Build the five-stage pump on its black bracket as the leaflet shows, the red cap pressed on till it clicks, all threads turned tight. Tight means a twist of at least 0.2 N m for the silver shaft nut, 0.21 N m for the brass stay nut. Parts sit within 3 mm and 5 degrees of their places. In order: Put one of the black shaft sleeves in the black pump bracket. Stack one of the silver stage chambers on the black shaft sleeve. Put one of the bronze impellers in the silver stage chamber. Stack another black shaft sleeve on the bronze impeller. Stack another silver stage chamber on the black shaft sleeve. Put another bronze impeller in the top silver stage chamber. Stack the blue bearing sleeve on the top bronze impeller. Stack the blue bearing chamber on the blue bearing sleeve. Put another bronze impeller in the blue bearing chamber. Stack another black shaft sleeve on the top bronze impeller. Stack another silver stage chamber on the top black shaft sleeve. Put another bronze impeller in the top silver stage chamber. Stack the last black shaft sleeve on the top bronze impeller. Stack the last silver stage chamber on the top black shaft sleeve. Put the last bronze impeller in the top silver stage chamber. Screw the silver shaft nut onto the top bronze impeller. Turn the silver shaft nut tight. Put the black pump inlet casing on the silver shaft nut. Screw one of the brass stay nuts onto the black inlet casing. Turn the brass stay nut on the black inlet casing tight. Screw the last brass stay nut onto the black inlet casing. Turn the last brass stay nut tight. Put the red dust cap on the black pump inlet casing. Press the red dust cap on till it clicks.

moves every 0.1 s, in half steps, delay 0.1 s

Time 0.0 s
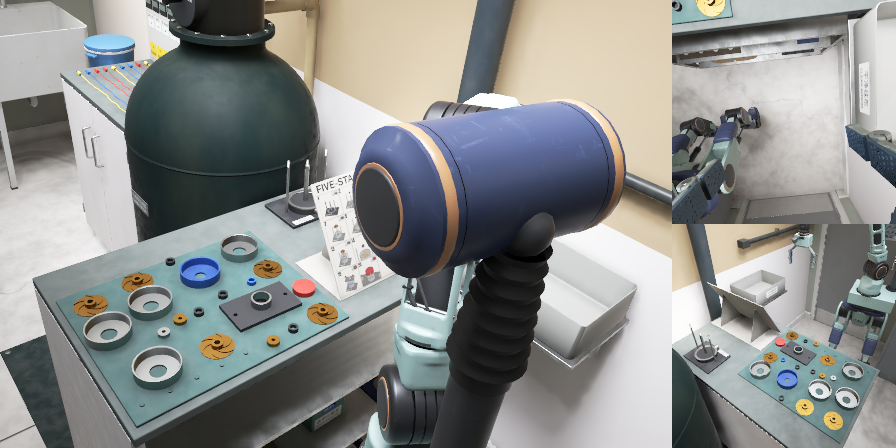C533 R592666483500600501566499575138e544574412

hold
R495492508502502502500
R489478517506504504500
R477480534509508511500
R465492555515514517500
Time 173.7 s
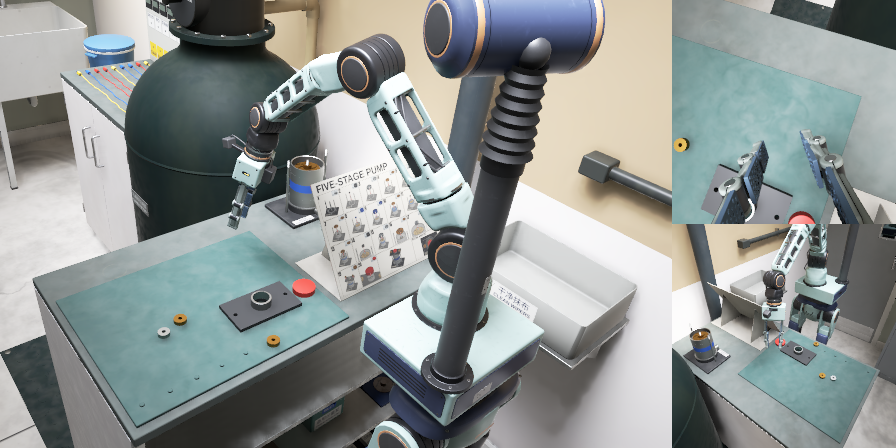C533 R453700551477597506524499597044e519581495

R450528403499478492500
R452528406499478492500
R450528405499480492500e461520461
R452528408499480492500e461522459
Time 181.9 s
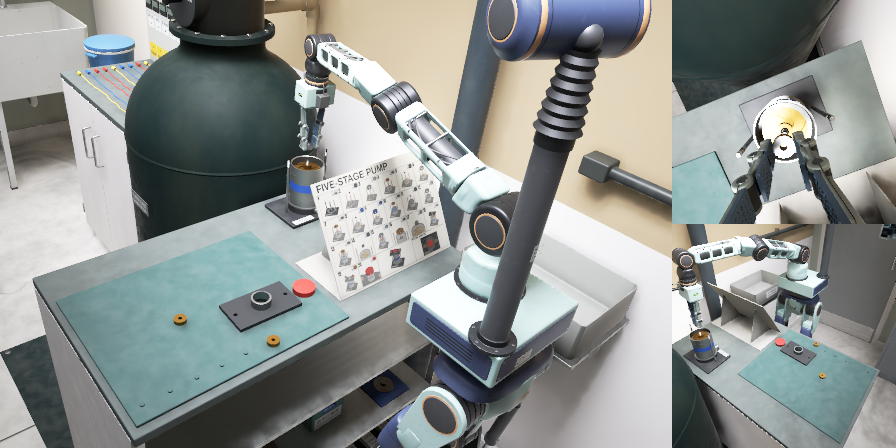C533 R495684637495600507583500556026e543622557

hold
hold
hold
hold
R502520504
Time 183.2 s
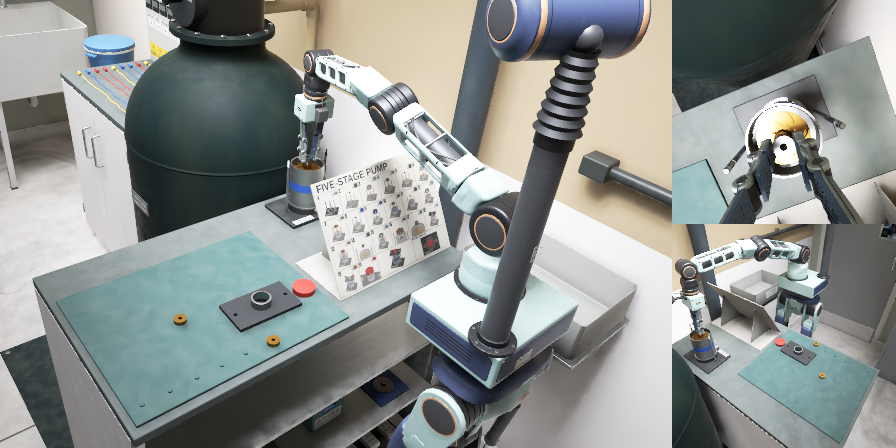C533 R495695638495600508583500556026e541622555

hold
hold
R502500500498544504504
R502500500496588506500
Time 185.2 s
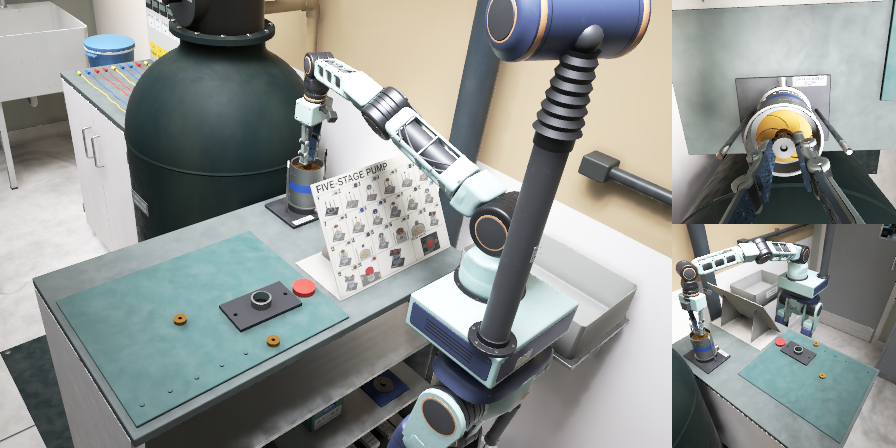C533 R495696638495600507440503420030e538624554

hold
R498500500500492498500
R500500500502452496500e496506500
R500500500503412494500
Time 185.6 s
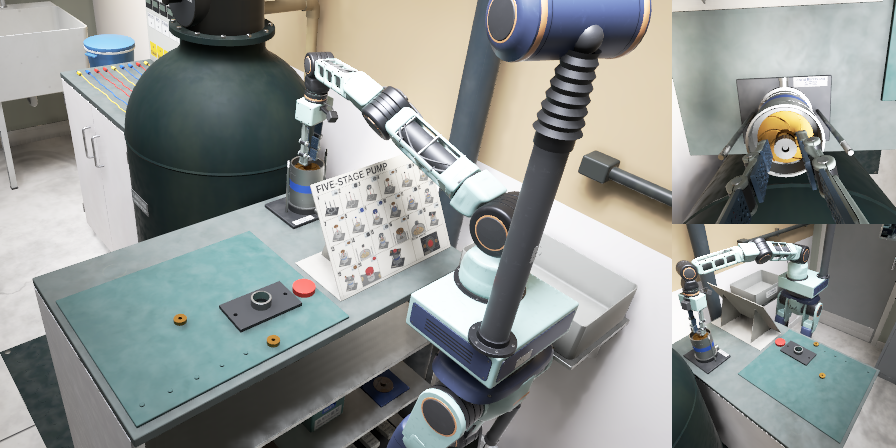C533 R495696638496600508446504416034e538625554

R498500498505394492500
R500500500505392492500
R500498498505392492500
R502500500505392492500
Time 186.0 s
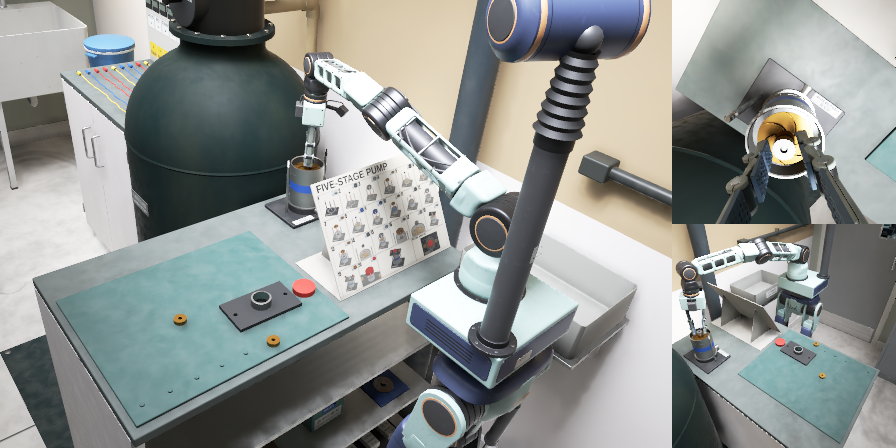C533 R495696638496600508523508403034e539624554

R498500500504390494500
R500500500505390492500
R502500500505392492500
R500500500505392492500
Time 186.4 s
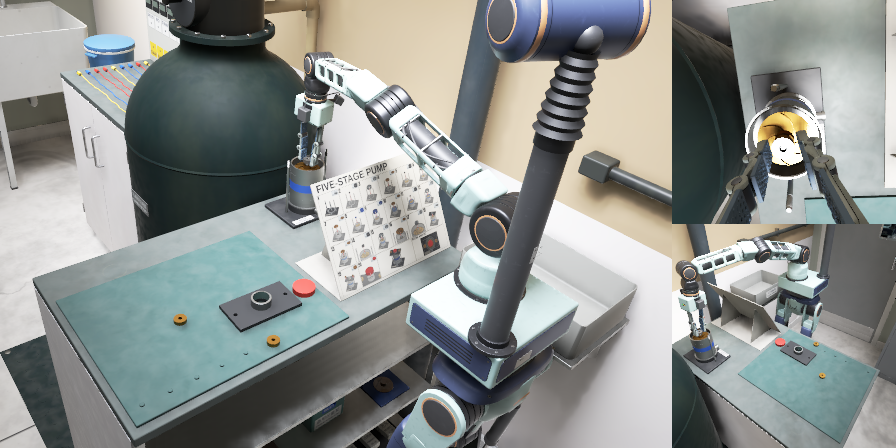C533 R495696638496600508587508452034e540623555

R500500500505390492500
R500500500505392492500
R500500500505390492500
R500500500505392492500
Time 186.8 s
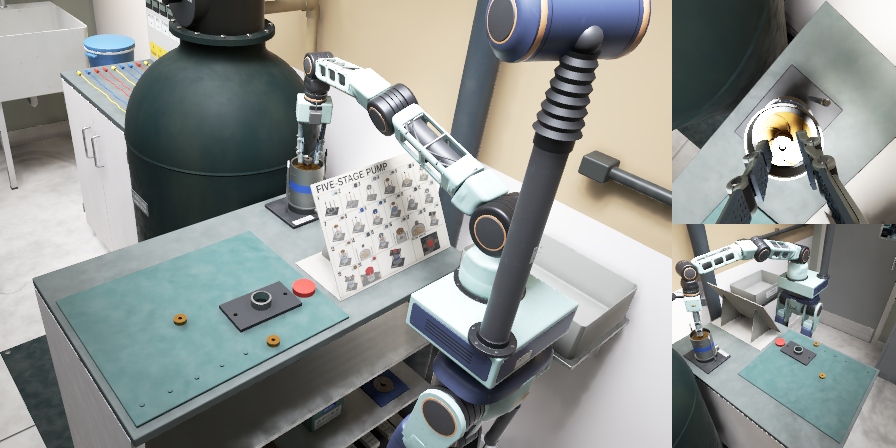C533 R495696638495600507594502533034e542623556

R500500500505392492500e500500500
R500500500505392492500
R498502500505390492500
R500500500505390492500
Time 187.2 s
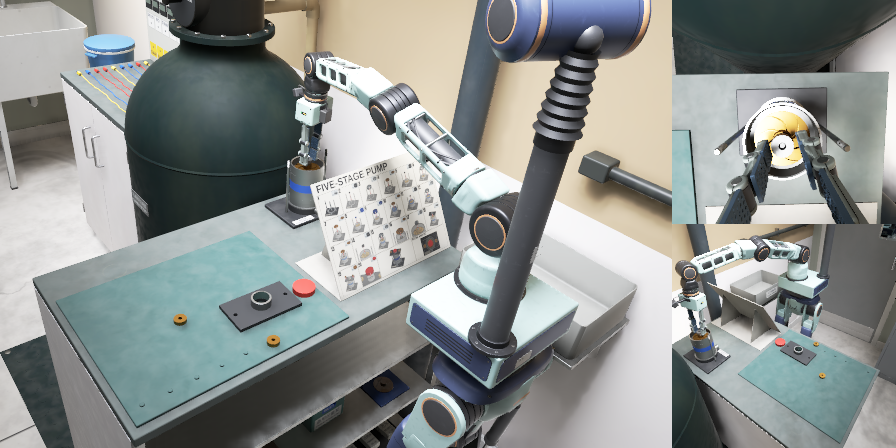C533 R495696638496600507540495591034e542622556

R500500500505390492500
R500500500505392492500
R500500500505390492500
R500498500505390492500
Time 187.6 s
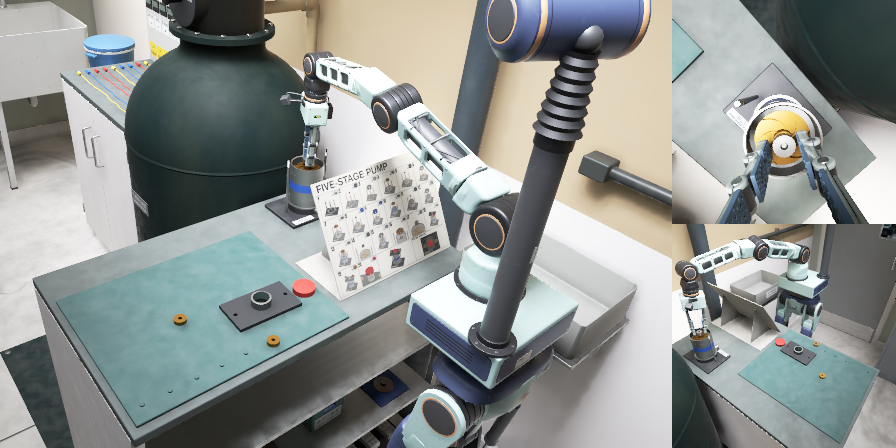C533 R495696638496600507468492594034e543622557

R500498500505388492500
R500500500505392492500
R500500500505392492500
R500500500504400494500
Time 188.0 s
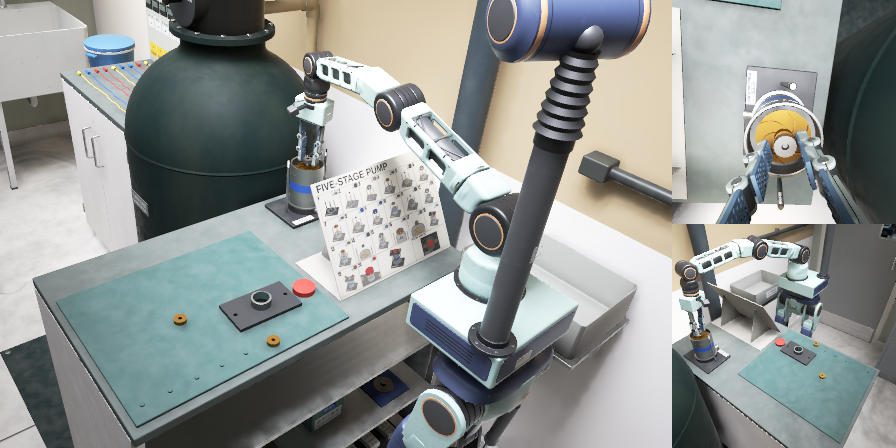C533 R495696638496600507405494529034e545622558

R500500500502436496500
hold
hold
R500500500500500500488
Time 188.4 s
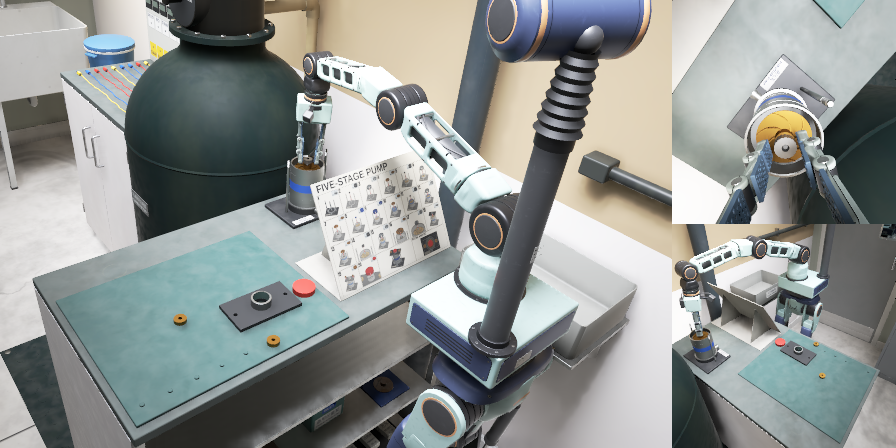C533 R495696638496600507400496491034e546622559

hold
hold
hold
hold
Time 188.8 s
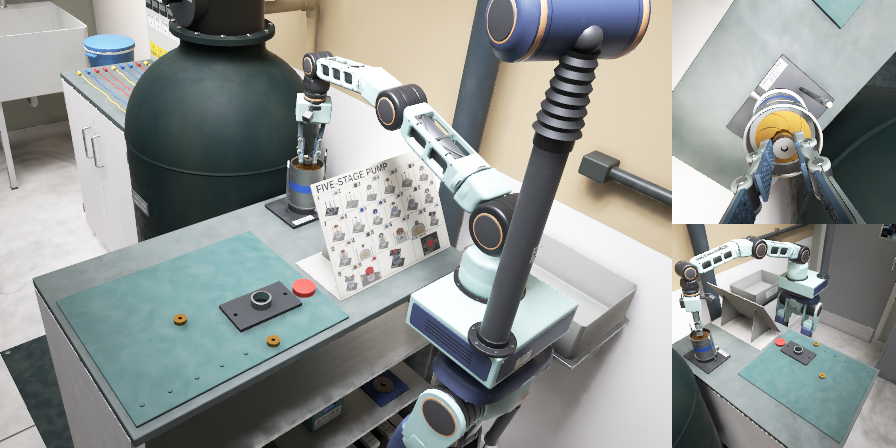C533 R495696638495600507401496491026e546622559

R502500500500500500494
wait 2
R502500500498548504500
R502500500496594506500
R502500500495610508500e487496491
R502500500495610508500
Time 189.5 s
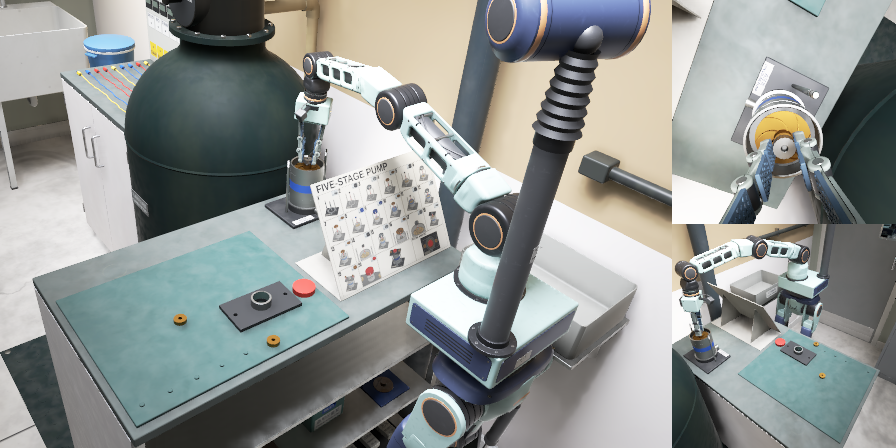C533 R495696638495600507407493535026e544622558

R502500500495610508500
R504500500495612508500
R504500500495610508500
R504500500496610506500
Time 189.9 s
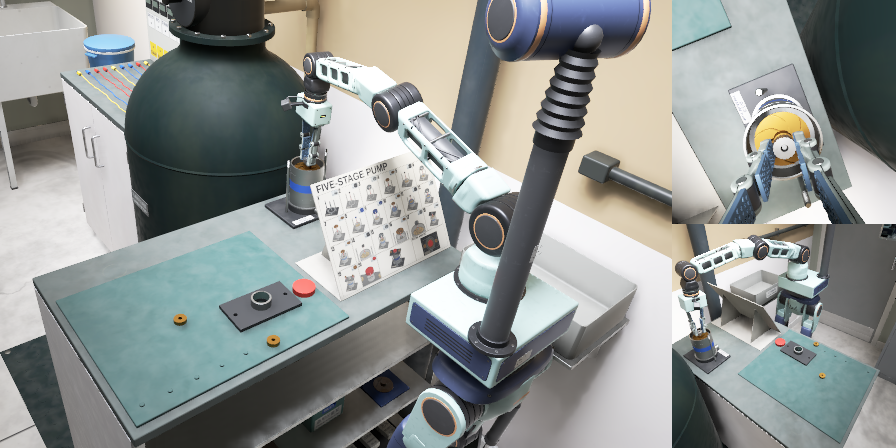C533 R495696638495600507464491593026e543621557

R504500500494610505500
R504500500493612507500
R502500500495614508500
R500500500497612506500
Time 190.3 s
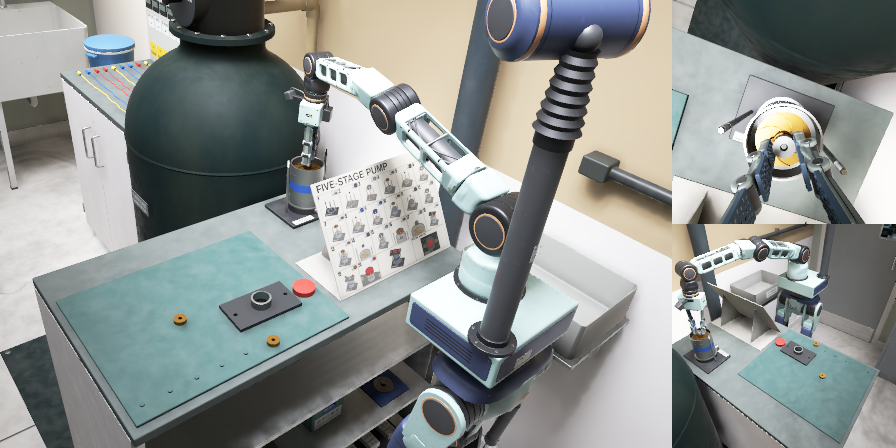C533 R495696638495600507545496589026e542622556

R500500502496608506500
R502500502495610508500
R502500502495608508500
R502500502495608508500
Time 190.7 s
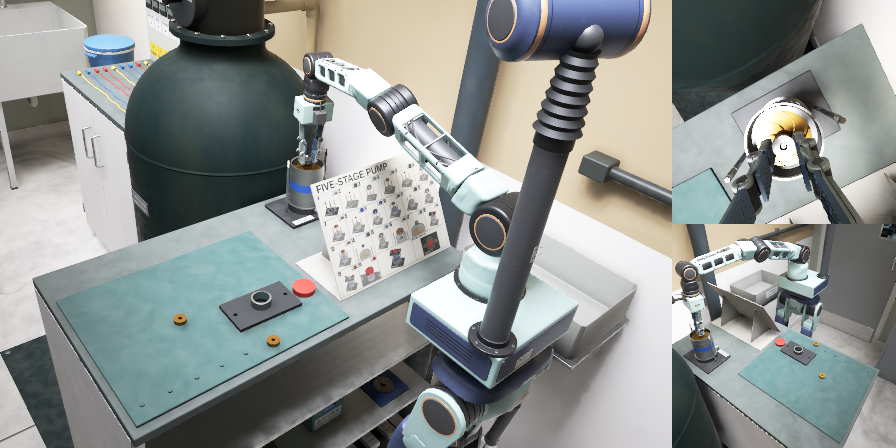C533 R495696637496600507596502526026e541623556

R502500502495608508500
R504500502495610508500
R504498502495610508500
R504498502497608508500
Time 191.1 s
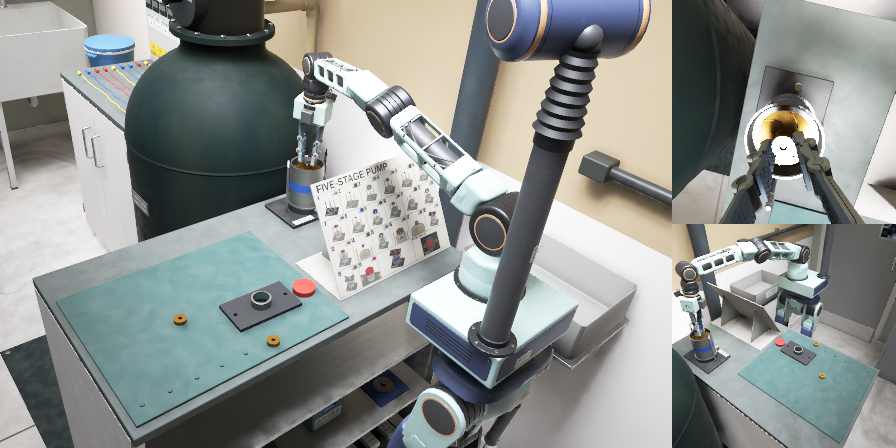C533 R495696637496600507584507446026e540624556

R504500502497610508500e489498493
R504500502495610508500
R506500501496610506500
R506500501496610506500
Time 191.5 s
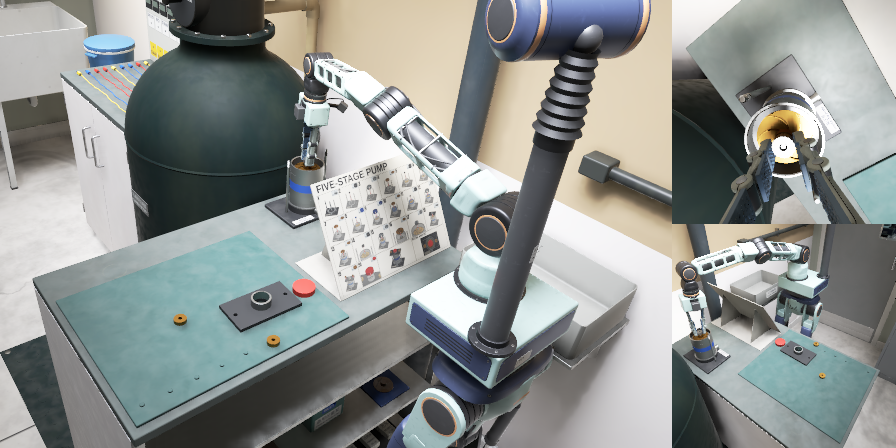C533 R495696638495600507516508402026e539625554

R506498501496608506500
R504498500496602506500
R504498500498564504500
R504498498498522502510
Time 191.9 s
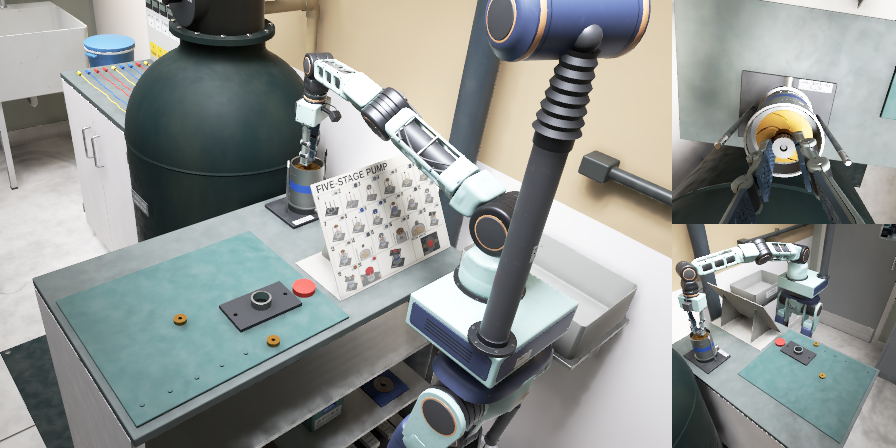C533 R495696638495600508443504418026e538625554

R504498498500504500508
hold
hold
R498502500500492498500
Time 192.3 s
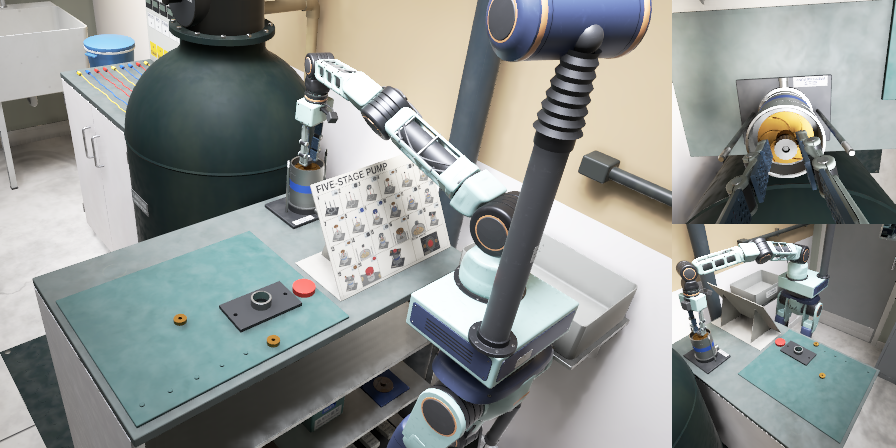C533 R495696638495600508440503420034e538624553

R500502500500452496500
R500500500503412494500
R502500502504394494500
R500498500504392494500
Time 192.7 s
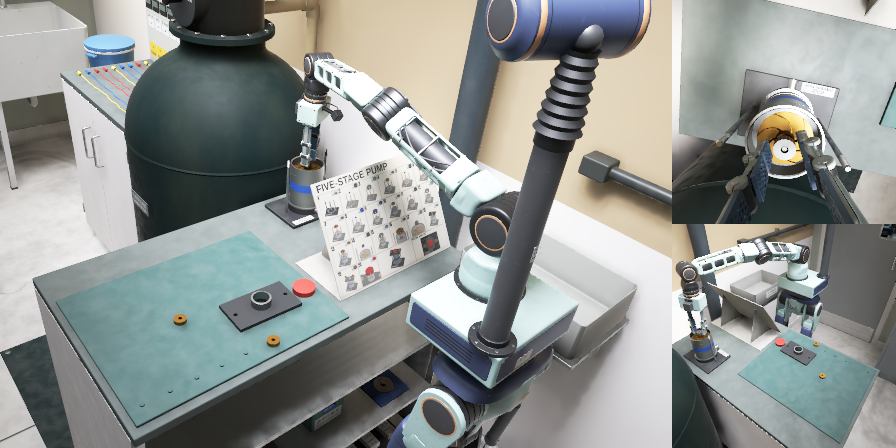C533 R495696638495600507481506402034e539624554

R500500500505390492500e500502498
R500500500505390492500
R498502498505392492500
R500500500507390493500
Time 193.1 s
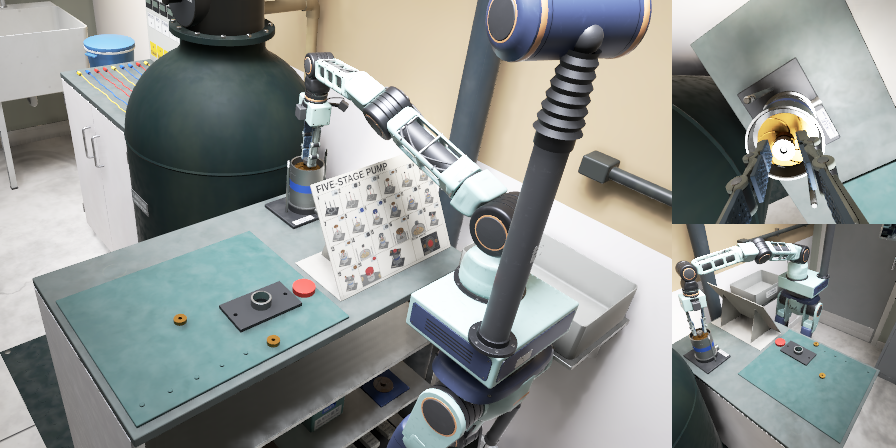C533 R495696638495600507560508420034e539624555

R500500500505390492500
R500500500505390492500
R502500500505392492500
R500498498505390492500
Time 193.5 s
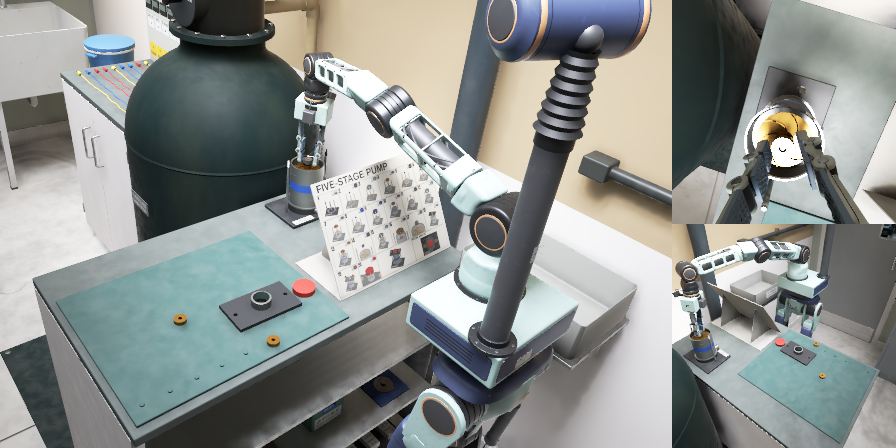C533 R495696638495600507599505491034e540623555

R500500500505390492500
R500500502505392492500
R500500500505394492500
R500500500505392492500
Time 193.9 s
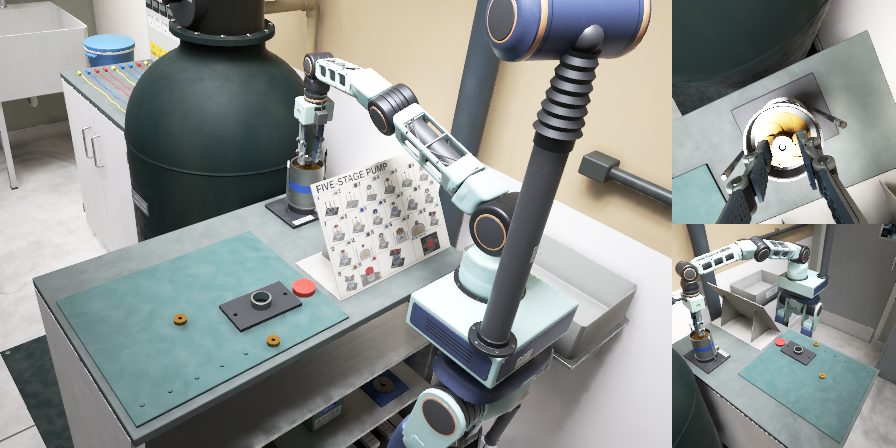C533 R495696638496600507573498568034e542622556

R500500500505392492500
R500500500505392492500
R500500500504390494500
R500500498505390492500e500498500
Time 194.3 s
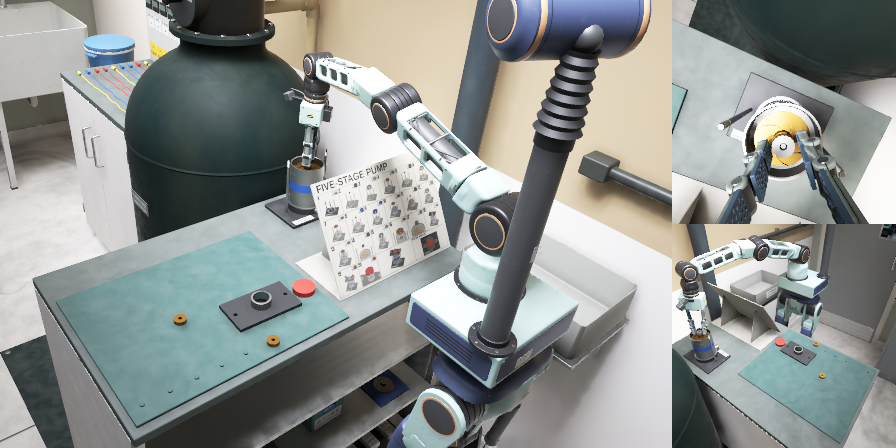C533 R495696638495600508499492600034e544622557

R500500500505392492500
R498500498505392492500
R500500500505392492500
R500498500505392492500
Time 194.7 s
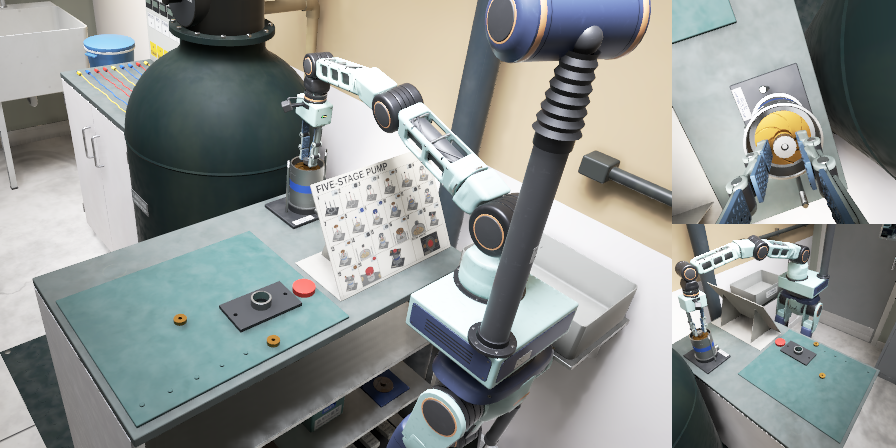C533 R495696638495600507425492566034e544622558

R500500500505390492500
R500500500504398494500
R500500500502436496500
R500500502502478498500
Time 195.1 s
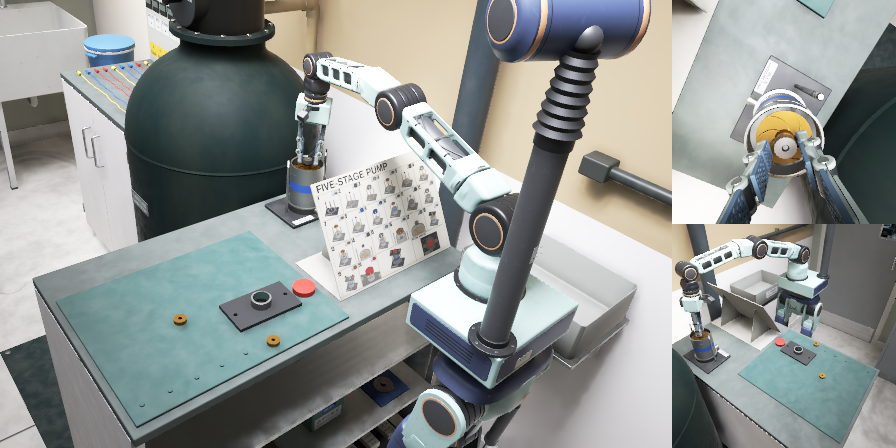C533 R495696638495600507400496495034e546622558

hold
R500498500500502500488
hold
hold
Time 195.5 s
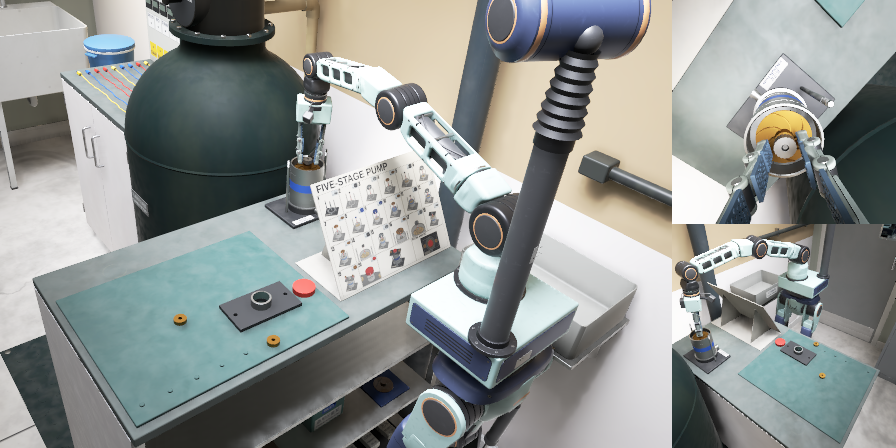C533 R495696638496600508400496491030e545622558

R502502500500500500500
hold
R502502500500500500494
hold
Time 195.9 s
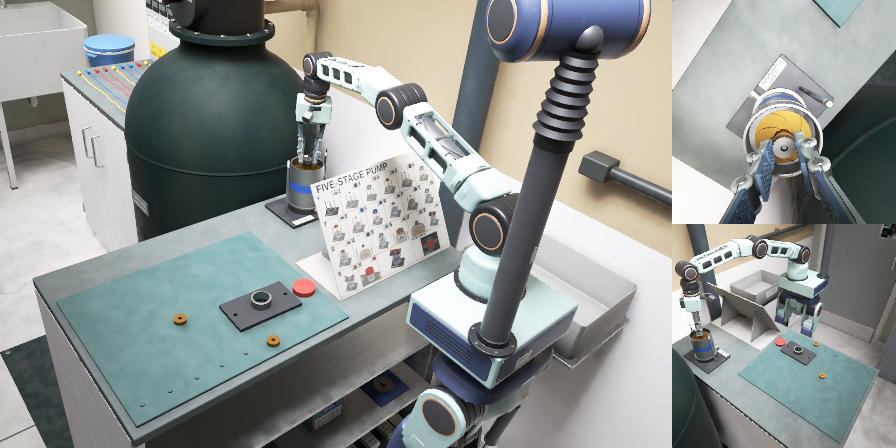C533 R495696638495600508400496491026e546621558

hold
R502502500498546504500
R502502500496592506500
R502502500493610507500
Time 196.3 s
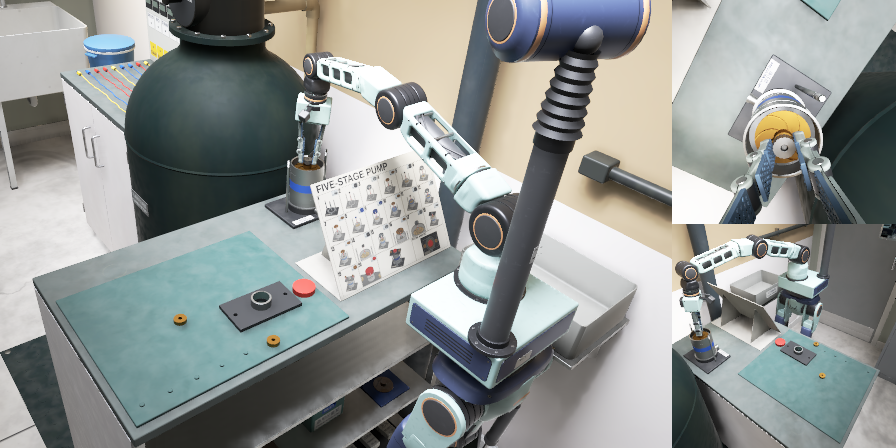C533 R495696638495600508403494524026e545621558

R502502500493612507500
R502500500495612508500
R502500500495612508500
R502500500495612508500
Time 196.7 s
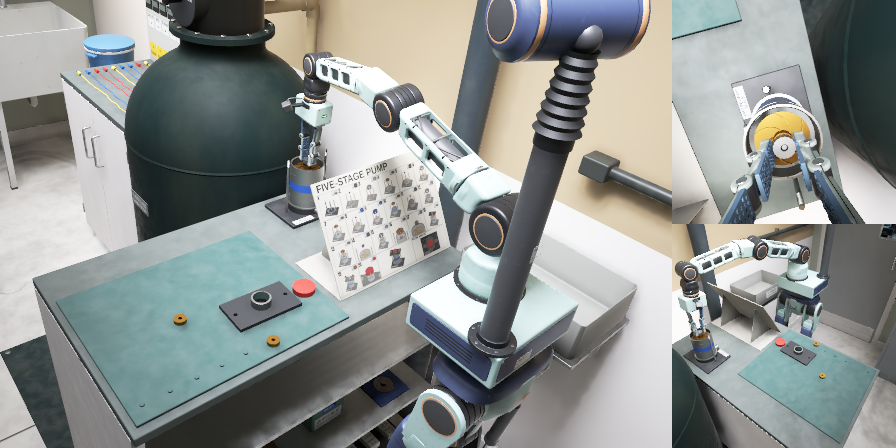C533 R495696638495600507454491588027e544622557

R502502500495612508500
R502502500496612506500e489502491
R502502500494610505500
R502500500493610507500
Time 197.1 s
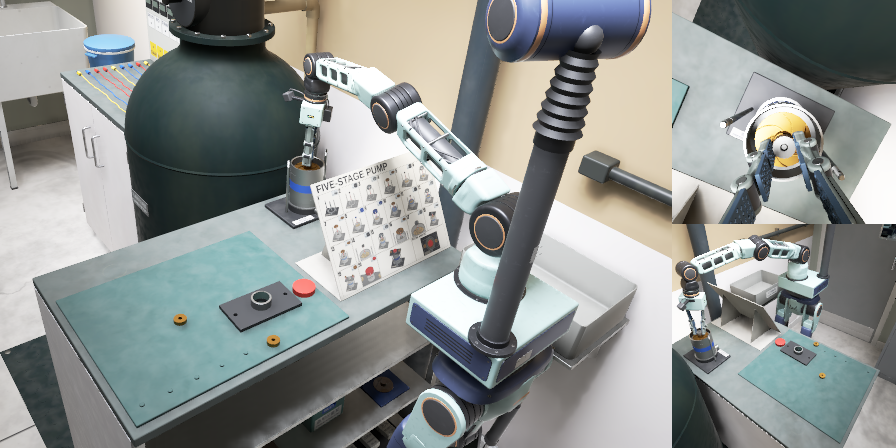C533 R495696638495600507536495593026e542623557

R502500500495608508500
R502500500496610506500
R502500500496610506500
R502500502495610508500
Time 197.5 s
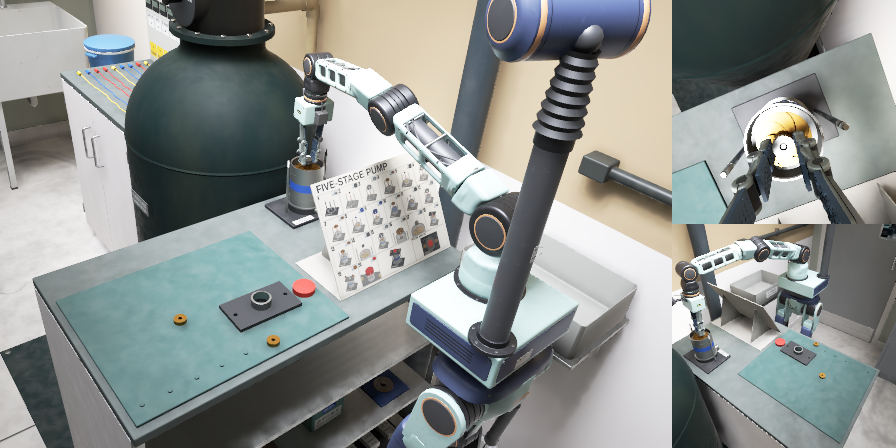C533 R495696637496600507593501537026e541623556

R502500502495610508500
R502500502495610508500
R502500504495610508500
R504500504495610508500
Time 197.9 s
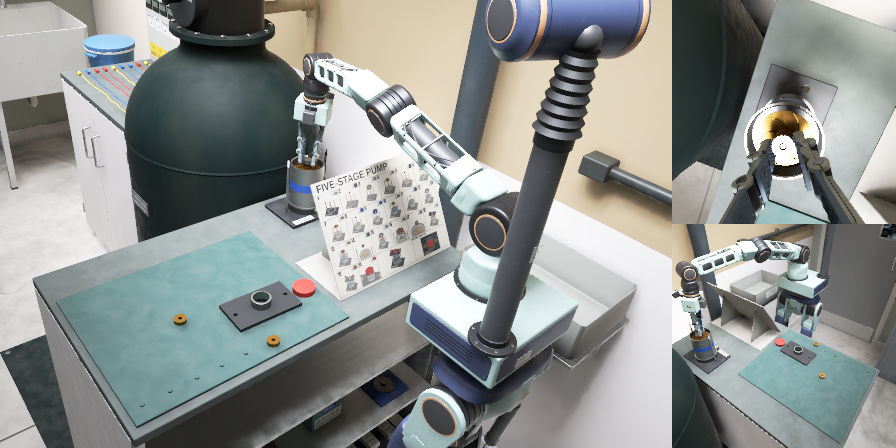C533 R495696637495600507589507456026e540624555

R504500502495610508500e489502491
R506500503497610506500
R506500503497610506500
R506500503496610506500
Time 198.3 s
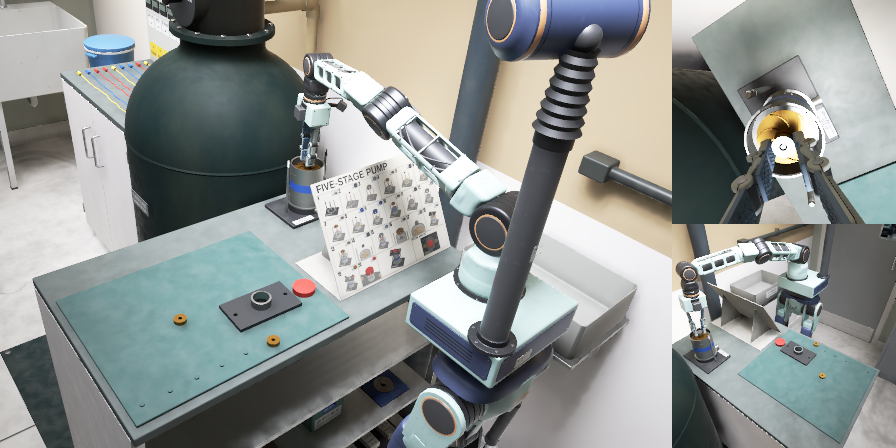C533 R495696638495600507536509407026e539625554

R506500501496610506500
R506498501496610506500
R506498501496602506500
R506498501498562504500
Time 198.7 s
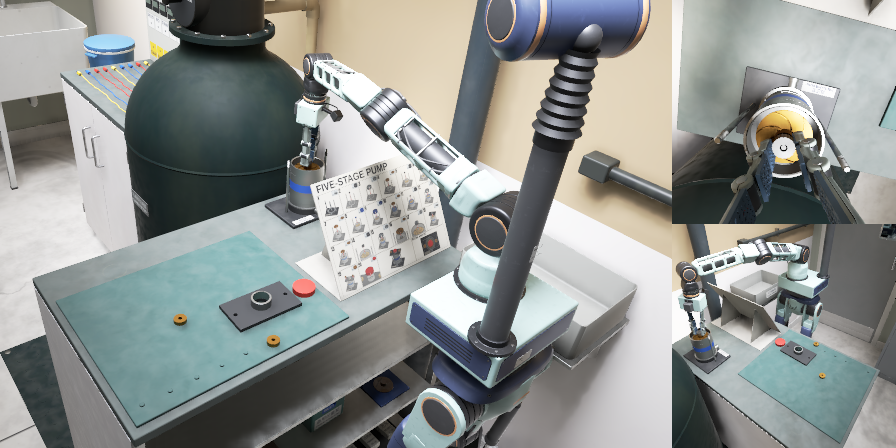C533 R495697638495600507448504415026e538626554

R504498498500520502510
R504498498500504500508
hold
hold
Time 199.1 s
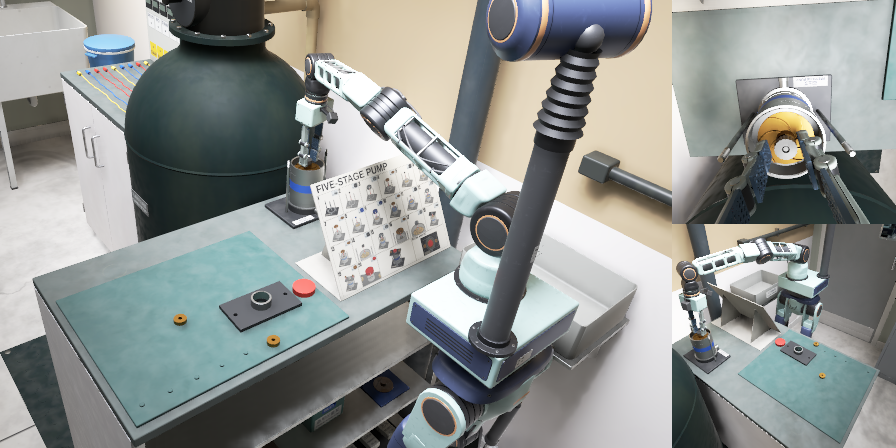C533 R496696638495600508440503420036e537625553

R498500500500492500500
R500500500502452496500
R500500500503412494500
R500500500505394492500
